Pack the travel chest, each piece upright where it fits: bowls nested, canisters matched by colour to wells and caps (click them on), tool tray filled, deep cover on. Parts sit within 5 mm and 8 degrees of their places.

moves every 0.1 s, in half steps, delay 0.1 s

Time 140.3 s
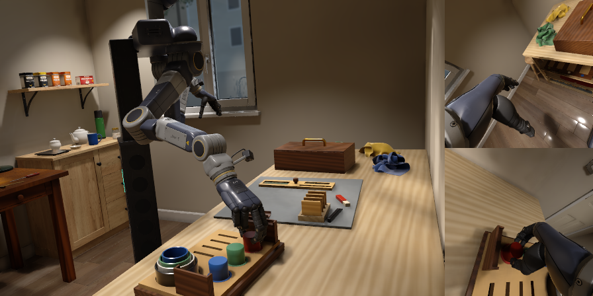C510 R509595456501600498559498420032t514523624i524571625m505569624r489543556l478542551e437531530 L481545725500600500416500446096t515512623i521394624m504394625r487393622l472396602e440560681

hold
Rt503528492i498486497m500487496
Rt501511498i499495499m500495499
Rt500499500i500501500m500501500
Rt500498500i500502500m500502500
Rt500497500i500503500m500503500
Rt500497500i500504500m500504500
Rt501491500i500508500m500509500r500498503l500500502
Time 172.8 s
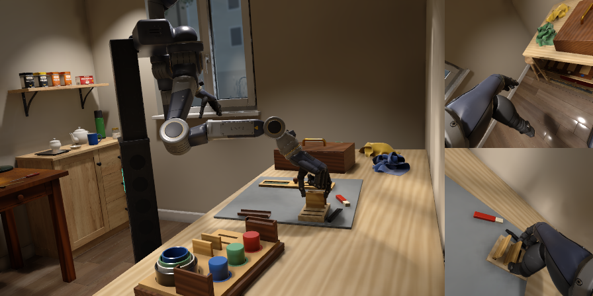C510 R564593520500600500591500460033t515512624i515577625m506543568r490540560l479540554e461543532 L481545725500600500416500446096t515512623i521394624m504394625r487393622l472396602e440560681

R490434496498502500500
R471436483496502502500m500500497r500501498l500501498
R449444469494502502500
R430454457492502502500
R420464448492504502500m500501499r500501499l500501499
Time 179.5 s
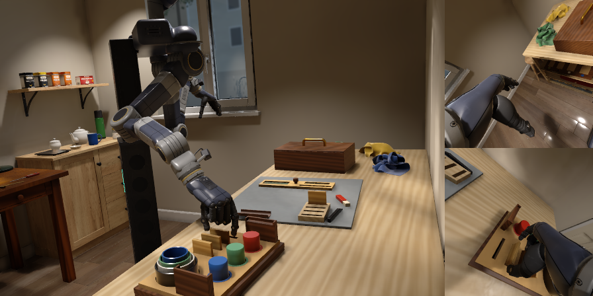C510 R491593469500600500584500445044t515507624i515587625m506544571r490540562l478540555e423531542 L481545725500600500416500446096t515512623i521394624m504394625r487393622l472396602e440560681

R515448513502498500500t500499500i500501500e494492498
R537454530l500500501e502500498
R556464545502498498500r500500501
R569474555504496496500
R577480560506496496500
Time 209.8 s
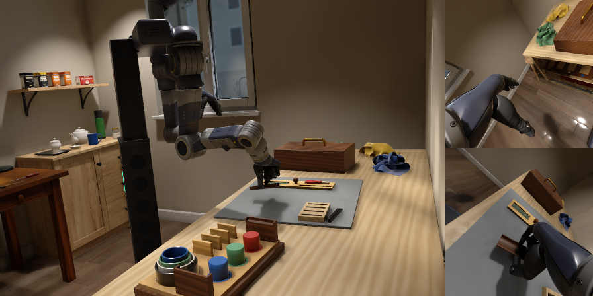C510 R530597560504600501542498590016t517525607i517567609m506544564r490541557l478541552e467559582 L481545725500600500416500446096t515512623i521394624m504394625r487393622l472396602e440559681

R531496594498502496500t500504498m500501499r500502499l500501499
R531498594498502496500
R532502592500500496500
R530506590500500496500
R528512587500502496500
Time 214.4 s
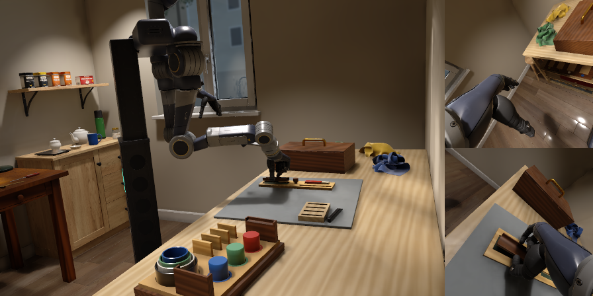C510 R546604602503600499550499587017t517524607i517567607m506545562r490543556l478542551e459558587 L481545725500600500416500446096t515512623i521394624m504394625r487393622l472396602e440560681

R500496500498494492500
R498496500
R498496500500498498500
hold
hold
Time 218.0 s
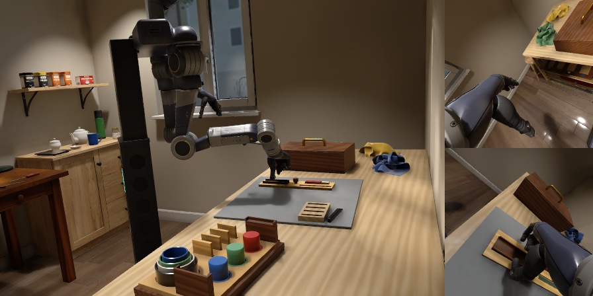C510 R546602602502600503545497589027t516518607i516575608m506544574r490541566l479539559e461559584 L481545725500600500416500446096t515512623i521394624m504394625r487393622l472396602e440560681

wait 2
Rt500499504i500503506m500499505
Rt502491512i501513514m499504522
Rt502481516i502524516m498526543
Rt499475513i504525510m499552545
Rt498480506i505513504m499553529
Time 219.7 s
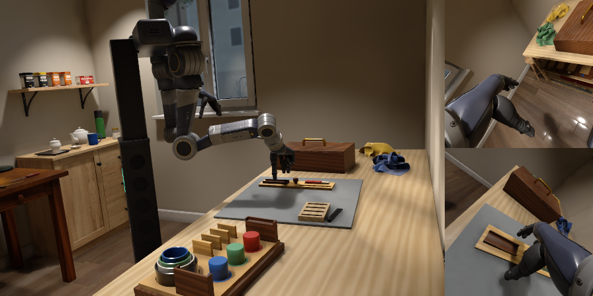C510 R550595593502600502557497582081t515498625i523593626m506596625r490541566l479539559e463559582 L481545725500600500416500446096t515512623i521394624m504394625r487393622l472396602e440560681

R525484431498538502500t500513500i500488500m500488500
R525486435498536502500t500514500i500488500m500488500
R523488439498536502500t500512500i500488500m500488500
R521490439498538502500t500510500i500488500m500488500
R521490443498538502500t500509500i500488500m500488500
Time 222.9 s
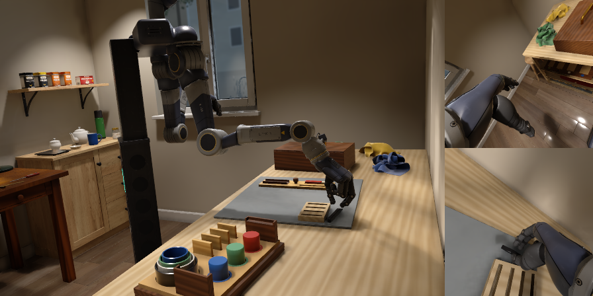C510 R580600516493600505583508444015t515532625i524562626m506562625r490540566l479539559e488553555 L481545725500600500416500446096t515512623i521394624m504394625r487393622l472396602e440559681

hold
R498504500498500498500
R498512500
R498516500498500498500
R498516500
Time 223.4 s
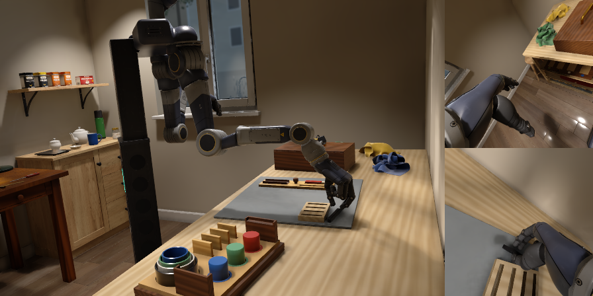C510 R580602516494600504583507444015t515532625i524562626m506562625r490540566l479539559e488554555 L481545725500600500416500446096t515512623i521394624m504394625r487393622l472396602e440559681

R498514500
R498510500
hold
hold
Rt500505500i500495500m500495500
Ri500494500
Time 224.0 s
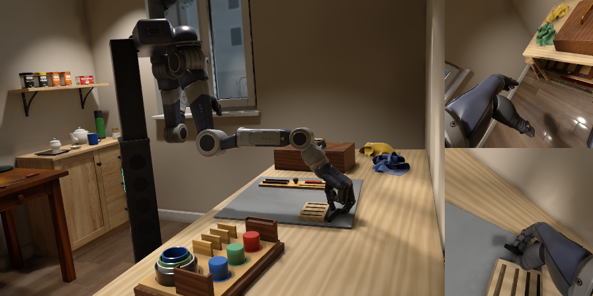C510 R580605515494600504583507444015t515532625i524562626m506562625r490540566l479539559e488554556 L481545725500600500416500446096t515512623i521394624m504394625r487393622l472396602e440559681

Rt500505500i500494500m500494500
Rt500504500i500494500m500494500
Rt500504499i500497499m500498499
Rt501509497i499496498m500497498r500501498l500500499
Rt501515495i498495497m499496497r500500497l500500497
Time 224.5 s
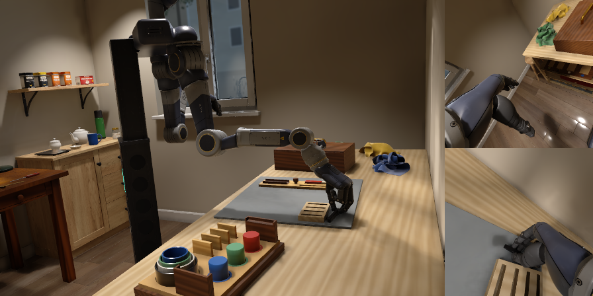C510 R580605515494600504583507444007t515534625i524556626m507557626r490540566l479539559e488554556 L481545725500600500416500446096t515512623i521394624m504394625r487393622l472396602e440559681

Rt501515495i498494498m499494497
Ri499492497m499493497r500500497
Rr500500497l501501498
Ri499492497l501501498
Rt502514495r500500497l501501498
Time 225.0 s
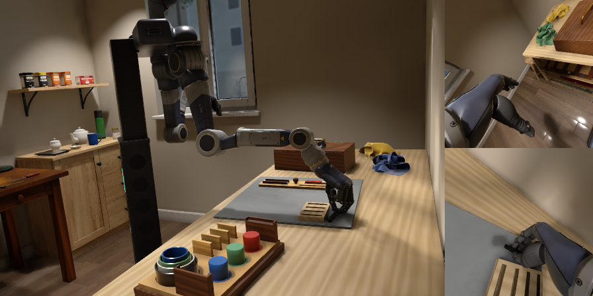C510 R580605515494600504583507444005t515537625i524556626m506557626r490540562l479540556e488554556 L481545725500600500416500446096t515512623i521394624m504394625r487393622l472396602e440559681

Rl500500498
R498496502r500501497l500500498
R498482502
R498466504500502498500r500501498l500501498e498498492
R499460516500510500500
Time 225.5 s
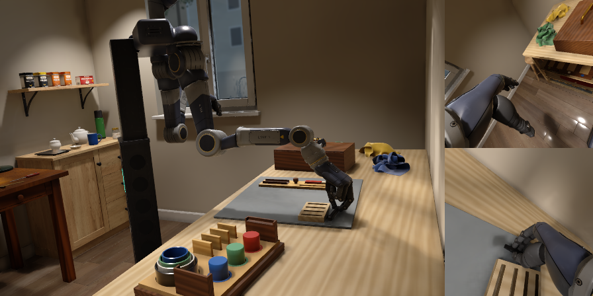C510 R580602516495600504583506444005t515537624i524556625m506557626r490541558l479541553e488554556 L481545725500600500416500446096t515512623i521394624m504394625r487393622l472396602e440559681

R500460534500518500500
R501468552500526500500r500501499
R501476560500532500500
R503480560500536500500
R501484556500536500500r500501499
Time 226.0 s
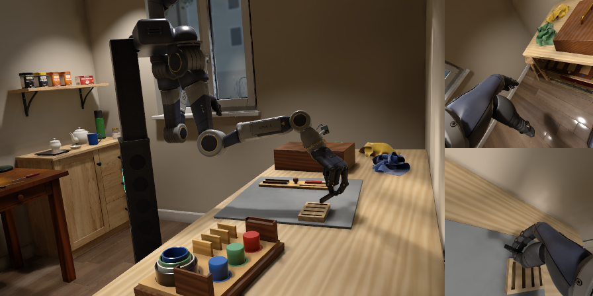C510 R581594528496600505568506426005t515537624i524556625m506557626r490542557l478541551e488555559 L481545725500600500416500446096t515512623i521394624m504394625r487393622l472396602e439559680

R501488552500536500500
R502490550502536502500
R502492548502536502500
R502494548500536500500
R500494548500536500500
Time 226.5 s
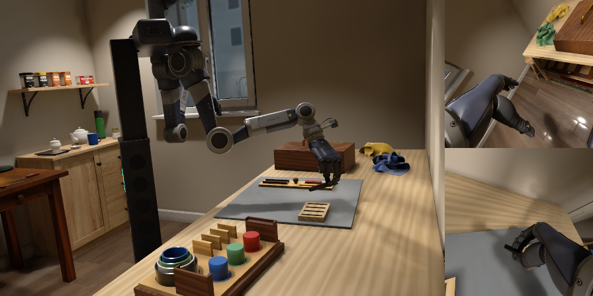C510 R582591542497600506538506408005t515537624i524556625m506557626r490542556l478541551e494554562 L481545725500600500416500446096t515512623i521394624m504394625r487393622l472396602e439559680

R500494546500536500500
R502496546500536500500
R502496546502536500500
R502498548502536500500
R502500550500536500500
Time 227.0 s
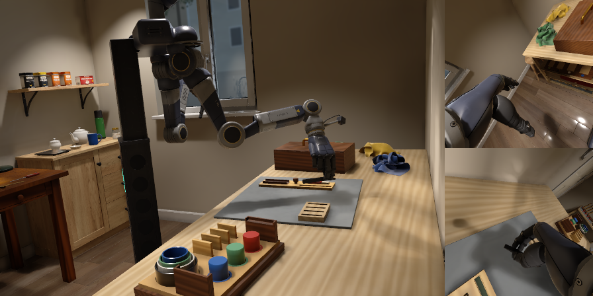C510 R582590555500600507504507400005t515537624i524556625m506557626r490542556l478541551e503551566 L481545725500600500416500446096t515512623i521394624m504394625r487393622l472396602e439559680

R499500552500536502500
R501502554502536500500
R503508558502536500500e541476528
R501514560500534500500
R502524550500530500500
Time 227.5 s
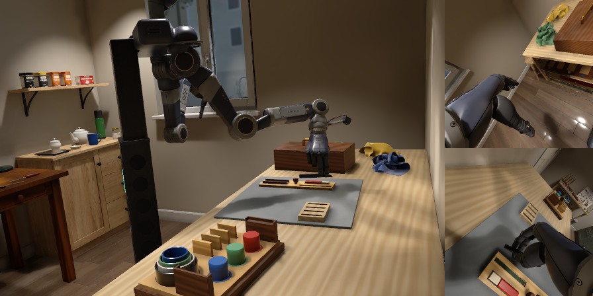C510 R583592571502600506469507405005t515537624i524556625m506557626r490542556l478541551e514545574 L481545725500600500416500446096t515512623i521394624m504394625r487393622l472396602e440560681

R500534538502524500500
R499534522502512500500
R498526506500504500500
R498512500
R498502498
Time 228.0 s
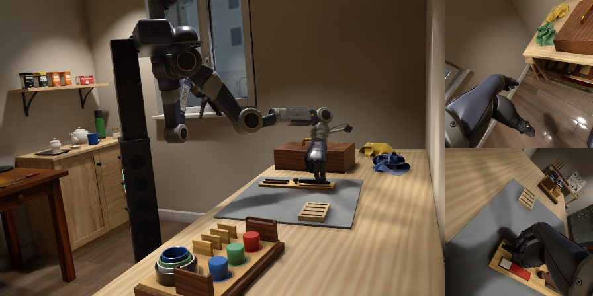C510 R584600578502600506455506411005t515537624i524556625m506557626r490542556l478541551e519542581 L481545725500600500416500446096t515512623i521394624m504394625r487393622l472396602e440560681

hold
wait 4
R500500498
hold
R498498500
hold
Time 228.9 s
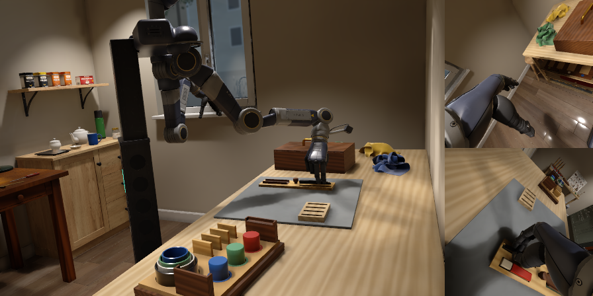C510 R584600578503600506456507411005t515537624i524556625m506557626r490542556l478541551e520541581 L481545725500600500416500446096t515512623i521394624m504394625r487393622l472396602e440560681

hold
R496500498500504500500
R496502496500506500500
R498502498
R498502500500502500500
R498504500
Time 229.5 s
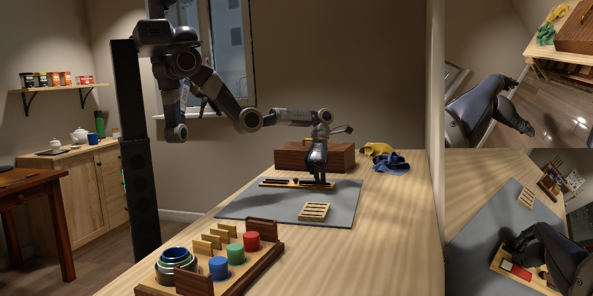C510 R584601577503600506453506412005t515537624i524556625m506557626r490542556l478541551e520541581 L481545725500600500416500446096t515512623i521394624m504394625r487393622l472396602e440560681

R498506498t503514495i498492497m500492496r499501500
R496506500
R498504500
R498502500
hold
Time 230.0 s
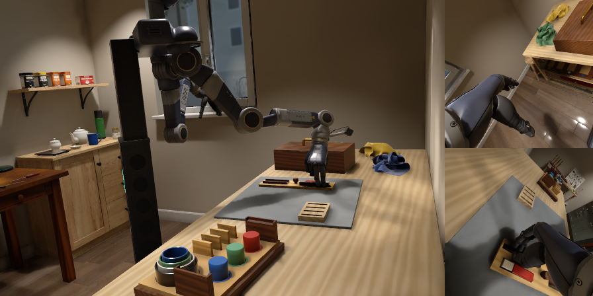C510 R584603577502600506453506412005t516536624i524556625m507557625r490543556l478541551e520541581 L481545725500600500416500446096t515512623i521394624m504394625r487393622l472396602e440560681

hold
hold
R498500498500498498500t502511497i499494498m499495498
Rt501504499i500498499m500498499
Rt500499500i500501500m500501500
Rt500498500i500502500m500502500
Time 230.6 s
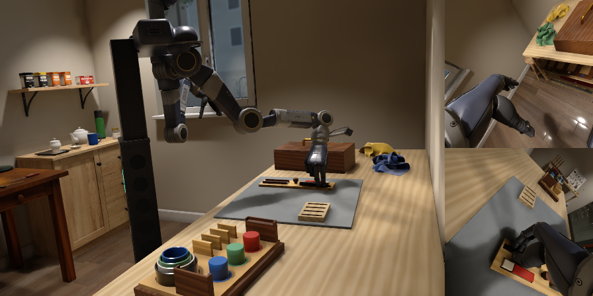C510 R584603577503600506454507412006t516536625i524557626m506557625r490543556l478541551e519541581 L481545725500600500416500446096t515512623i521394624m504394625r487393622l472396602e440560681

Rt500497500i500504500m500503500
Rt500497500i500505500m500504500
hold
Ri500504501
hold
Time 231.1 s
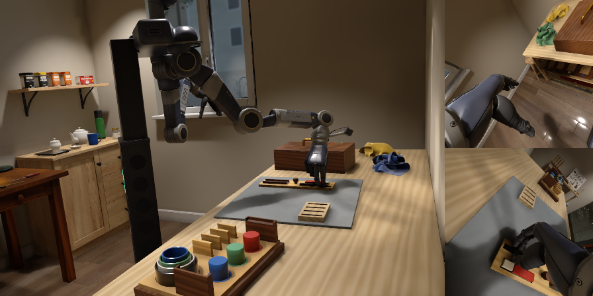C510 R584603577503600506454507412014t515532625i524561625m507561625r490543556l478541551e520541581 L481545725500600500416500446096t515512623i521394624m504394625r487393622l472396602e440560681

hold
R498498498i500502500
R498490498
R498480500
R498478500i500499500r500498503l500499502
R498482500r500499503l501498505
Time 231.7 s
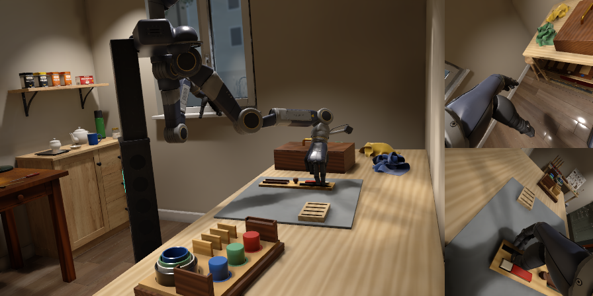C510 R584600577503600506454507412016t515531625i524564626m507562625r490543556l478541551e519542581 L481545725500600500416500446096t515512623i521394624m504394625r487393622l472396602e440560681

Rr500498507l500499504
Rr500500504
Rr500500504l500500502
Rr500500502
hold
Rt500495501i500506502m499497497r500499501l501500501
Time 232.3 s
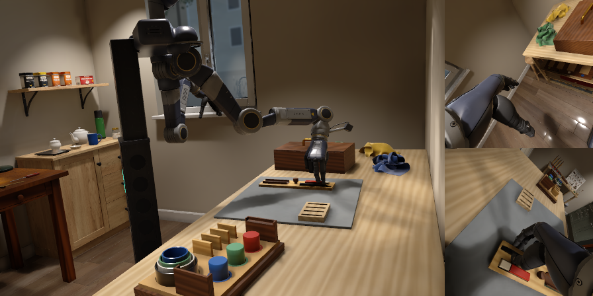C510 R584599577503600506454507412016t515531625i524562626m507562625r490541564l478540557e519542580 L481545725500600500416500446096t515512623i521394624m504394625r487393622l472396602e440560681

Rt499482502i498521503m498486485r500499501
Rt499468501i497533501m499482468r500500501l501500501
Rt500463498i494535497m500486458r500500502l500500501
Rt501472496i495524495m501495469l500500501
Ri494512496m501499484l500500501
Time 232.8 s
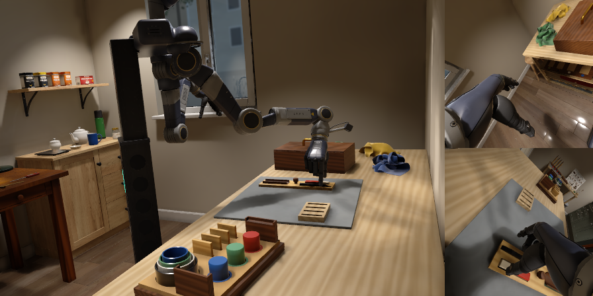C510 R584599577503600506454507412058t515498626i520598626m506543587r490540565l479540558e519542580 L481545725500600500416500446096t515512623i521394624m504394625r487393622l472396602e440560681

Rt500494498m501499494
Rm500500495
Rm500501496l500499501
R498496500500498500500
R498492500500494500500
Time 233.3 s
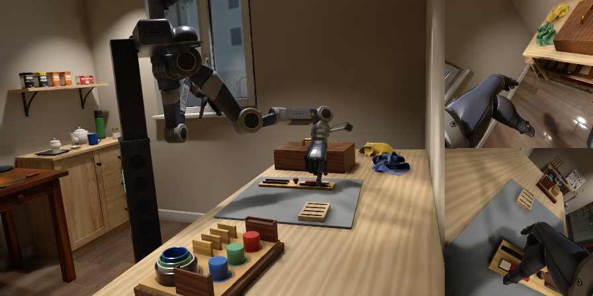C510 R584599577503600506454507412072t515488623i515606624m506543575r490540566l478539559e519542580 L481545725500600500416500446096t515512623i521394624m504394625r487393622l472396602e440560681

R496490500500488500500t500510501i500496501
R492488504500480500500t500518502i500488502
R488486507500472500500
R488486507500468500500t500514500i500486500
R486488507498466500500t500511500i500489500
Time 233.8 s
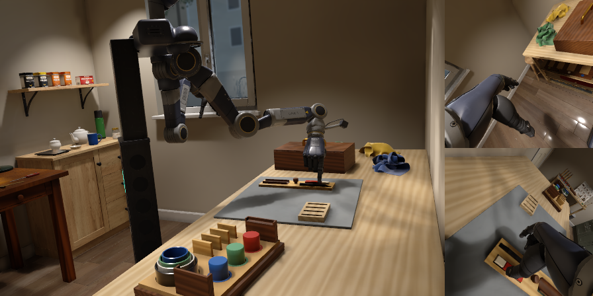C510 R582596579502600506471507405050t515504625i515594626m506544574r490540566l478539560e515545579 L481545725500600500416500446096t515512623i521394624m504394625r487393622l472396602e440560681

R486490509498464500500t500511500i500489500
R486492509498464502500t500512500i500488500
R488494507498464500500t500510500i500488500
R488494507500464500500t500499500i500496500
R488494507500466500500t500503499i500496499m500500499r500500499l501500499
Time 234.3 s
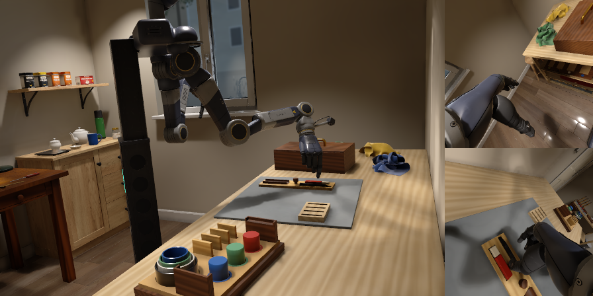C510 R579593581500600505505505400025t515520625i515576625m506544574r490540566l478539560e507550576 L481545725500600500416500446096t515512623i521394624m504394625r487393622l472396602e440560681

R490494507500466498500t500501500i500496500m500499500r501500500l501500500e473512483
R488496507500464500500m500500501r501500500
R488498507498464500500t500501500i500498500m500500501r500499500
R488496507498464498500t500507499i500493499m500500498r499500498l500501499
R490496507500464498500t500502500i500497500m500500499r499500500l500501500
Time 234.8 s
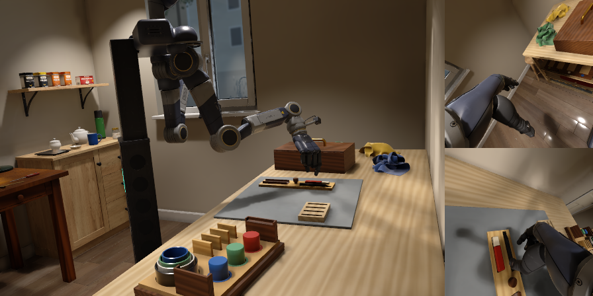C510 R576592583498600504539504408021t515521624i515572625m506543575r490540566l479539560e498554572 L481545725500600500416500446096t515512623i521394624m504394625r487393622l472396602e440560681

R490496506500466500500t500506499i500494499m500500498r500501499l500500499
R488496505498466500500t500498501i500503501m500500501r500500501l500500501
R488498507498464498500i500503500
R488498507500464498500
R488498507500464498500
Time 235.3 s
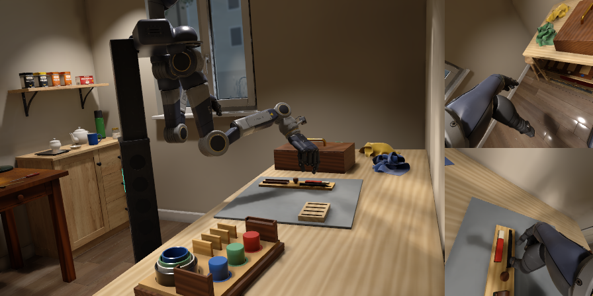C510 R573592585498600502568503427019t515523625i515571625m506543574r490540566l479539560e487557571 L481545725500600500416500446096t515512623i521394624m504394625r487393622l472396602e440560681

R488498507500464500500
R488498507500466500500
R490498506500466498500
R488498505500464498500
R488498507500464498500
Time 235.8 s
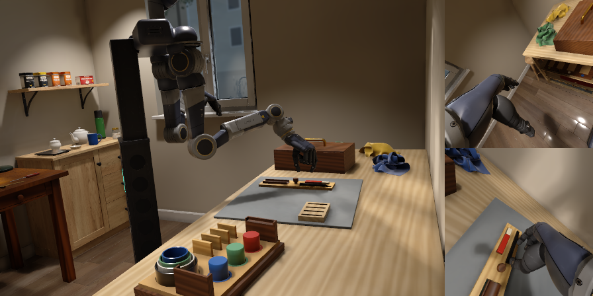C510 R571591587498600501589502454020t515523625i515571625m506543574r490540566l479539560e477559573 L481545725500600500416500446096t515512623i521394624m504394625r487393622l472396602e440560681

R488498507500464498500
R488500507500464498500
R486500507500466498500
R486500507500466498500
R486502509500464500500
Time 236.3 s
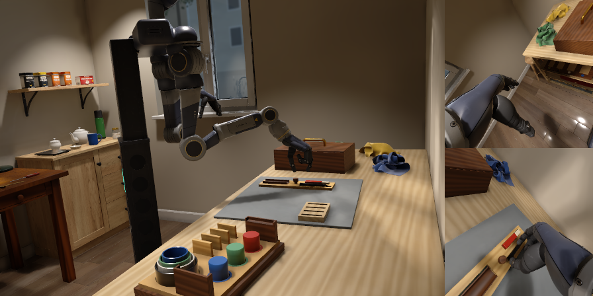C510 R567591590499600501599501487020t515523625i515571625m506543574r490540566l479539560e468560576 L481545725500600500416500446096t515512623i521394624m504394625r487393622l472396602e440560681

R486504509500464500500
R486504509500464498500
R484506509500466498500
R486508507500470500500
R490510506500476500500
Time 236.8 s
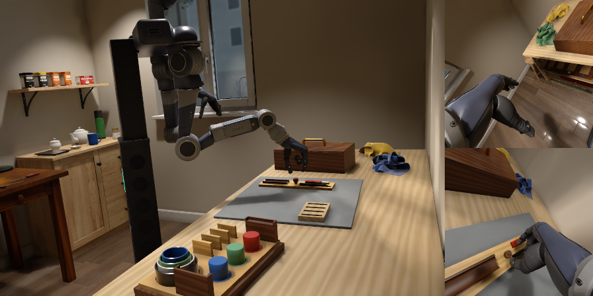C510 R564593593500600500598500520020t515523625i515571625m506543574r490540566l479539560e464559579 L481545725500600500416500446096t515512623i521394624m504394625r487393622l472396602e440560681

R492510502500482500500
R496508500500488500500
R498504500
hold
hold
R496512500
